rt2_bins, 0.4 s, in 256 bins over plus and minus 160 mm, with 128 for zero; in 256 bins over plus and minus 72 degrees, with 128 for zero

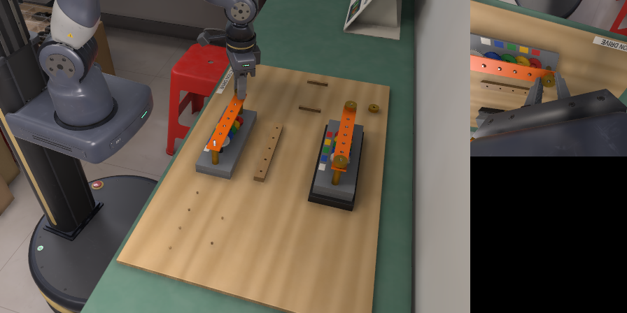R 438 148 910, -1 0 -100, -58 81 1, 27. Base. Camera 773 -647 1521, -29 66 -70, 92 40 0

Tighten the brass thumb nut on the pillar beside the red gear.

0 128 128 128 129 128 179 159 128 128 128
